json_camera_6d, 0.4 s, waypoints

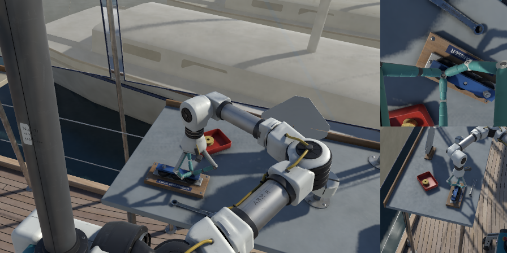R 5 183 1116, -4 79 61, -94 -23 24, 9, tips 0 -11 167, 9 5 167, -10 5 167. Camera 855, 4 -79 -61
{"arm": {"position": [0.005, 0.183, 1.116], "rotation": [-0.332, 0.563, -0.757, -0.942, -0.231, 0.241], "gripper": 0.009, "thumb": [0.000, -0.011, 0.167], "index": [0.009, 0.005, 0.167], "middle": [-0.010, 0.005, 0.167]}}

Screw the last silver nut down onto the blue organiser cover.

{"arm": {"position": [0.005, 0.183, 1.116], "rotation": [0.253, 0.595, -0.763, -0.967, 0.120, -0.226], "gripper": 0.016, "thumb": [0.000, -0.015, 0.167], "index": [0.013, 0.007, 0.168], "middle": [-0.014, 0.007, 0.167]}}
